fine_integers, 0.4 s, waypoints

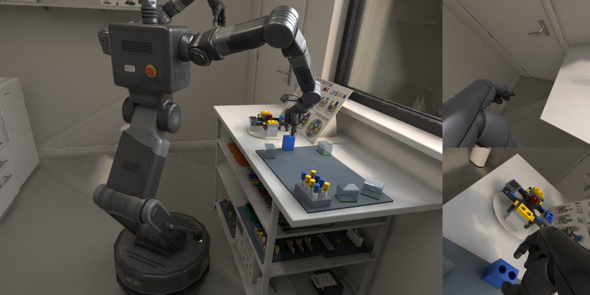R 190 -566 930, 0 0 -100, 81 58 0, 25, tips 15 19 124, 15 75 126, 7 43 74, -10 41 66, -21 39 59. L 499 -70 1339, 0 0 -100, -100 0 0, 96, tips 15 12 123, 21 -106 124, 4 -106 125, -13 -107 122, -28 -104 102. Base. Camera -1015 -754 1367, 84 36 -41, 41 -91 4
18987,-56642,93047,-14333,-27944,13,2509,1525,1900,12433,1523,7489,12565,667,4329,7444,-1027,4065,6555,-2129,3928,5914,49850,-6951,133890,22215,-22213,42,9600,1508,1198,12309,2108,-10566,12424,399,-10620,12530,-1252,-10689,12155,-2812,-10438,10221,0,0,0

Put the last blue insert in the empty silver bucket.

18955,-56704,92415,-14331,-27946,15,2489,1533,1891,12434,1525,7492,12563,667,4332,7456,-1033,4058,6504,-2159,3933,5851,49846,-6955,133893,22207,-22207,39,9600,1508,1198,12309,2108,-10566,12424,399,-10620,12530,-1252,-10689,12155,-2812,-10438,10221,0,-2,6
